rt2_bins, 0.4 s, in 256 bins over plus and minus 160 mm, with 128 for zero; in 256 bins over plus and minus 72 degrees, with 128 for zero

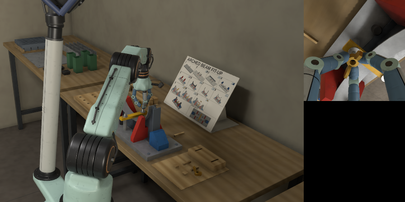R 478 480 992, 5 2 -100, -98 -17 -6, 15, tips 0 -18 147, 12 7 147, -14 6 146. Base. Camera -413 -840 1706, 53 75 -40, 82 -57 4

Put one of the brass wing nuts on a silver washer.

0 128 128 120 126 128 133 254 128 128 127 129 127 128 128 128 128 128 128 128
